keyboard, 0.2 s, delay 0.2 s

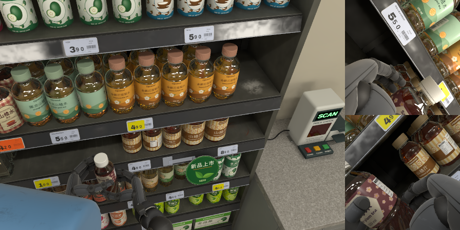R -178 807 498, -96 13 25, 26 0 97, 47, tips 16 13 124, 26 77 124, 6 77 124, -15 77 121. L -190 738 497, 87 -9 49, 49 0 -87, 79, tips 17 1 124, 28 -95 125, 6 -95 125, -17 -95 121. Camera 858, 1 71 70, 100 -2 0

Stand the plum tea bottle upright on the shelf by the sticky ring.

R> d16 w2 e1 l1 x15 thumb 1 0 0 ring 0 1 0 L> a36 f4 s15 q1 z3
